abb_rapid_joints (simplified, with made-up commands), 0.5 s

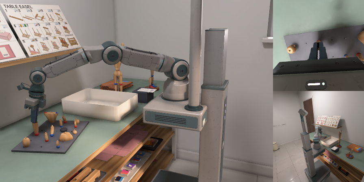R joints -49 67 -12 44 5 58 28, 616 507 97, 23 6 -97, 26 -97 0, 5. Torso joints 481. Base. Camera -361 1367 564, 42 -86 -27, -90 -43 -3
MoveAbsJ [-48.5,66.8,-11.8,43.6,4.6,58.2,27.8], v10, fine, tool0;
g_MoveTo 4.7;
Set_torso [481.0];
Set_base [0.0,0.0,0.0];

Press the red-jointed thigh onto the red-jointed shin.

MoveAbsJ [-48.5,53.3,-12.3,57.9,4.1,57.7,26.8], v200, fine, tool0;
g_MoveTo 0.4;
